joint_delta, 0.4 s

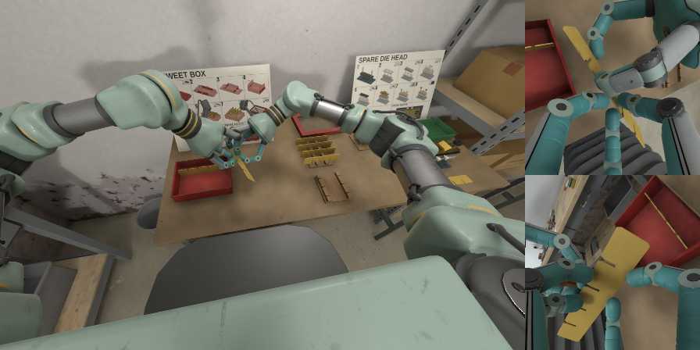R joints 74 32 -77 85 153 -76 131, 487 8 1001, -30 82 -49, 16 -46 -87, 39, tips 0 -31 132, 22 13 131, -22 14 132. L joints 90 34 -81 121 108 -81 -139, 449 13 1027, 17 -48 -86, 29 -81 51, 11, tips 0 15 144, 11 -6 144, -11 -6 144. Torso joints 369. Base. Head -10 53. Camera 100 -13 1395, 59 -10 -80, -17 -99 0

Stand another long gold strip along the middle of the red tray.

R500500500500500500500486t500503498i498498499m503497499 L493495498498489503501505t500499502i501499503m499499502 B500500500
